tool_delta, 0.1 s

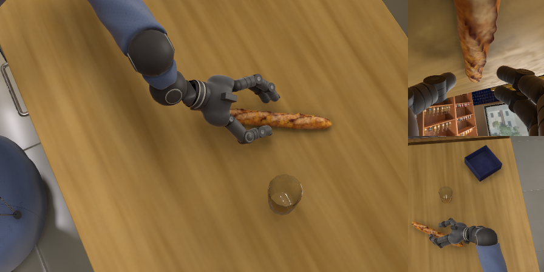R 113 1401 634, 80 60 4, 10 -21 97, 54, tips 0 -39 176, 15 37 178, -15 37 178. Camera 1454, -2 92 38, 100 2 0

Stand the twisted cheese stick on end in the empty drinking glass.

R507498514499499499492t500505500i500495500m500495500
